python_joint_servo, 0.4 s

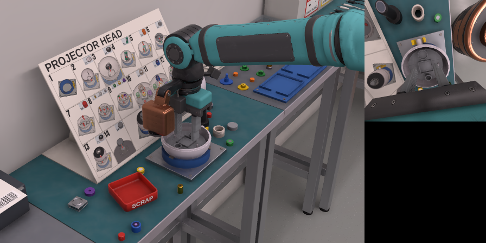R joints -5 1 107 0 71 -92, 655 49 74, 0 0 -100, -99 -12 0, 40. Camera -72 837 803, 57 -61 -55, -73 -69 1
arm.servo_j([-0.082, 0.025, 1.873, 0.000, 1.244, -1.605])
arm.gripper.move(0.040)

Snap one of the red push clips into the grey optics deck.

arm.servo_j([0.016, 0.055, 1.788, -0.001, 1.299, -1.703])
arm.gripper.move(0.024)
